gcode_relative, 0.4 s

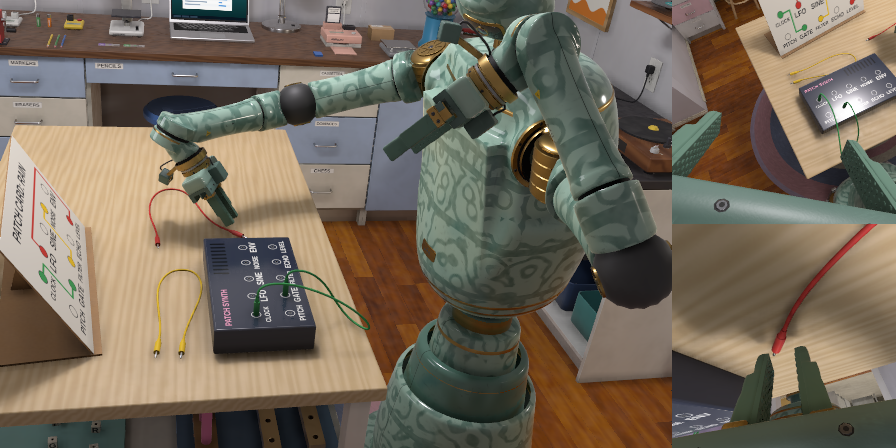R 488 -243 842, -53 24 -82, -41 -91 0, 21. L 360 287 1227, 63 -27 -73, -62 -74 -26, 110. Base. Camera 762 1135 1604, -31 -82 -48, -95 29 10

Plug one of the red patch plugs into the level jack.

T1 G91 G1 X-1.5 Y-0.6 Z0.1 A0.0 B0.0 C-6.2 S21.1
